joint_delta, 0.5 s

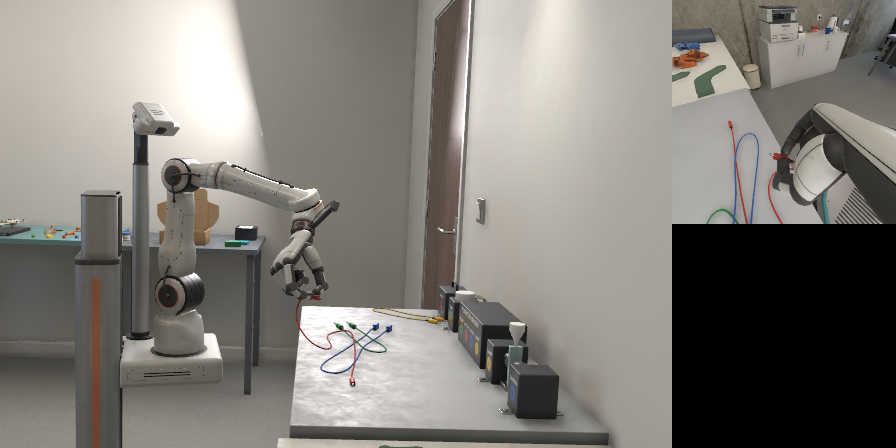R joints 36 -5 110 -66 81 115, 383 -426 132, 36 -38 -85, -84 -52 -12, 0, tips 24 52 155, 26 78 157, 9 64 90, -14 61 80, -31 59 73. Torso joints 299. Base. Camera 14 -2087 507, 24 96 -11, 97 -24 3

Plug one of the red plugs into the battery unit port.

R350450514486560454500t501510495i502490494m500500500r500500500l501500500 B500500500
